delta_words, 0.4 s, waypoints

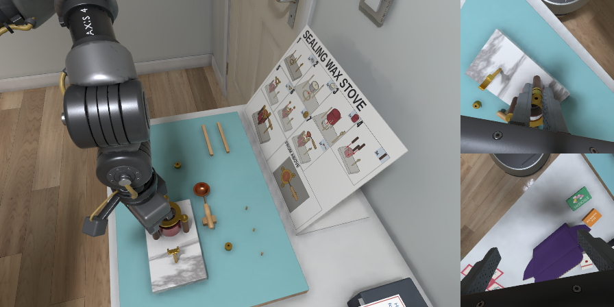R -48 301 -144, 0 100 0, 28 0 96, 110. L -132 550 267, 0 100 0, -70 0 71, 15. Base. Camera 663, 3 78 63, 100 -4 0

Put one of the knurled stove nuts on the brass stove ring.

R right 0 L left 1 away 1 cw 18 close 6 B500500500
